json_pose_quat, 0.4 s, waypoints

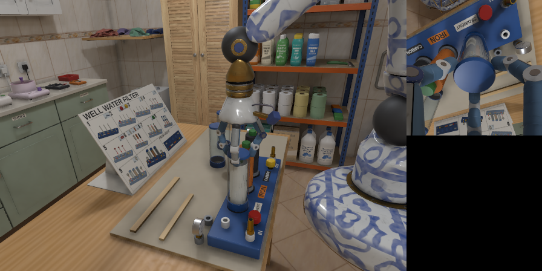R 394 78 1006, 0 0 -100, 81 59 -1, 51, tips 0 -34 146, 30 16 146, -28 17 146. Base. Camera 259 619 1308, 35 -84 -41, -93 -37 -4
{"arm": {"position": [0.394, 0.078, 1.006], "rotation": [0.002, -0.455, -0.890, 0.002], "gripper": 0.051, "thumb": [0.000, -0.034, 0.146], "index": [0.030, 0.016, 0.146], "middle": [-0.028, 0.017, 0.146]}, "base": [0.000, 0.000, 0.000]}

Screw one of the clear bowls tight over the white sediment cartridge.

{"arm": {"rotation": [0.001, -0.794, -0.608, 0.004], "gripper": 0.036, "thumb": [0.000, -0.023, 0.143], "index": [0.016, 0.009, 0.142], "middle": [-0.015, 0.009, 0.142]}}
